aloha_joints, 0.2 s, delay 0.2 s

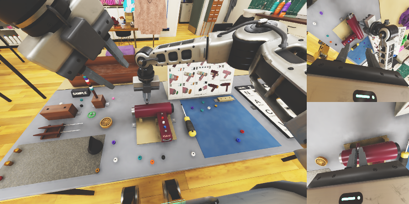R joints 98 13 -109 79 -79 73 63, 486 -27 88, 0 2 -100, 0 -100 -2, 8. L joints 132 42 -92 128 -70 69 135, 334 46 332, 36 -35 -87, 61 -61 50, 50. Torso joints 385. Base. Head -8 47. Camera 119 -11 456, 68 -9 -73, -13 -99 0
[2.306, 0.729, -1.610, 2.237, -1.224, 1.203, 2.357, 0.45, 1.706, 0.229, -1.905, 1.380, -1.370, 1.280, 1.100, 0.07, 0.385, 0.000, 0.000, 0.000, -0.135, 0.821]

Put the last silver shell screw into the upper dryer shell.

[2.306, 0.729, -1.610, 2.237, -1.224, 1.204, 2.357, 0.45, 1.701, 0.228, -1.907, 1.379, -1.373, 1.277, 1.100, 0.00, 0.385, 0.000, 0.000, 0.000, -0.136, 0.821]
